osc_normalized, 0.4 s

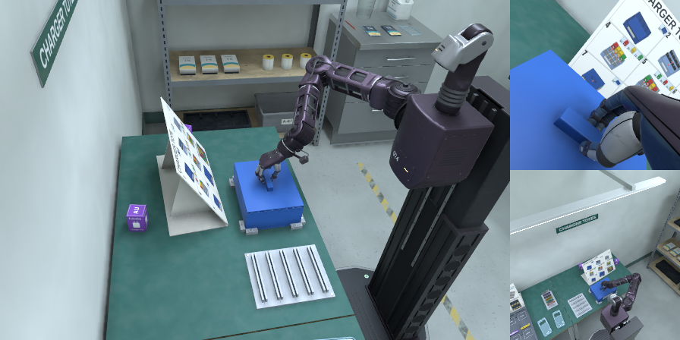R 451 -201 109, 2 0 -100, 100 -2 2, 15, tips 12 26 104, 19 53 105, 5 54 105, -8 36 47, -18 35 43. Base. Camera 741 758 998, -19 -74 -65, -98 20 6

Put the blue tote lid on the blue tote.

[0.004, 0.000, -0.015, 0.000, 0.000, 0.000, 1.00, 0.000, 0.000, 0.000, 0.000, 0.000, 0.000, 0.000, 0.000, 0.000, 0.000, 0.000, 0.000, 0.000, 0.000, 0.000, 0.000, 0.000, 0.000]
